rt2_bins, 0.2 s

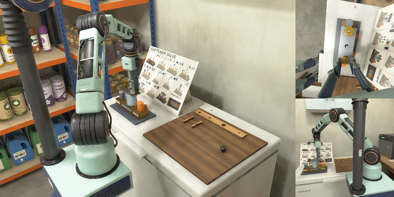R 447 397 161, 0 0 -100, 92 40 0, 27. Base. Camera -235 -722 784, 50 73 -46, 81 -59 -7

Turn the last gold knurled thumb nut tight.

0 128 128 128 127 128 45 255 128 128 128
